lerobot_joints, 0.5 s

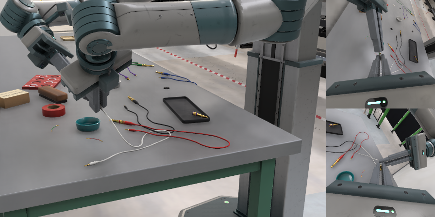R joints 75 -2 -65 39 -67 79 -111, 709 179 121, -28 77 -58, 68 58 45, 8. L joints 79 33 -77 51 -57 95 -61, 701 213 105, -30 -64 -71, -91 -3 41, 7. Torso joints 706. Base. Camera 1084 1016 387, -54 -78 -32, -83 56 1
{"right_j1.pos": 74.7, "right_j2.pos": -1.8, "right_j3.pos": -64.6, "right_j4.pos": 38.7, "right_j5.pos": -66.8, "right_j6.pos": 78.5, "right_j7.pos": -111.2, "right_grip.pos": 6, "left_j1.pos": 78.8, "left_j2.pos": 33.0, "left_j3.pos": -77.4, "left_j4.pos": 51.2, "left_j5.pos": -56.8, "left_j6.pos": 94.6, "left_j7.pos": -60.9, "left_grip.pos": 6, "t1.pos": 705.6, "forward.pos": 0.0, "left.pos": 0.0, "turn_left.pos": 0.0}

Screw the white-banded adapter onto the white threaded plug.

{"right_j1.pos": 75.9, "right_j2.pos": -1.0, "right_j3.pos": -69.4, "right_j4.pos": 39.0, "right_j5.pos": -61.4, "right_j6.pos": 76.5, "right_j7.pos": -40.6, "right_grip.pos": 6, "left_j1.pos": 78.8, "left_j2.pos": 33.0, "left_j3.pos": -77.4, "left_j4.pos": 51.2, "left_j5.pos": -56.8, "left_j6.pos": 94.7, "left_j7.pos": -60.9, "left_grip.pos": 0, "t1.pos": 705.6, "forward.pos": -0.1, "left.pos": 0.1, "turn_left.pos": 0.0}
